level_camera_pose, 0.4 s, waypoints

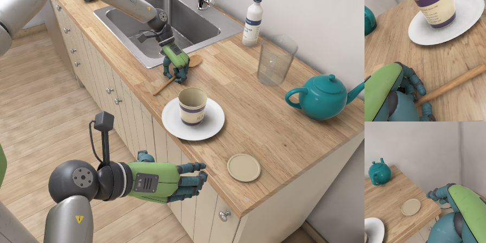R -17 524 360, 23 64 73, 95 1 -30, 96, tips 15 -18 120, 21 108 123, 4 112 122, -13 113 118, -28 110 98. L -28 725 854, -10 99 -10, -80 -2 61, 5, tips 18 -32 106, 18 -61 107, 6 -43 74, -10 -40 66, -21 -39 60. Camera 1630, 0 74 67, 100 0 0
R496631340523564573595501470096t500500500i500500500m500500500r500500500l500500500 L493681463490599490420498561005t500500500i500500500m500500500r500500500l500500500

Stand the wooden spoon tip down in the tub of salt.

Ri501503498r500499500 L493682464490599490420498561002t501496498i501506498r500500499l500500499
